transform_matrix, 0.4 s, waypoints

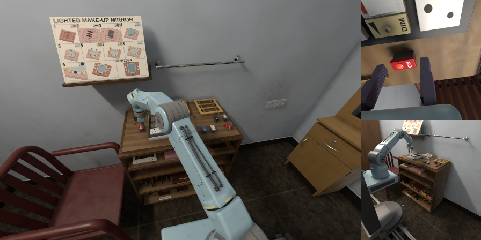R 682 271 865, 0 0 -100, -100 -1 0, 53. Base. Head -11 40. Camera 24 169 1437, 76 -14 -64, -19 -98 0
matrix: 0.013 -1.000 -0.002 0.682 -1.000 -0.013 0.000 0.271 0.000 0.002 -1.000 0.865; gripper: 0.053
base: 0.000 0.000 0.000
head: -0.186 0.694

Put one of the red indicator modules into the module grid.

matrix: 0.014 -1.000 0.000 0.685 -1.000 -0.014 0.002 0.295 -0.002 0.000 -1.000 0.864
head: -0.189 0.694
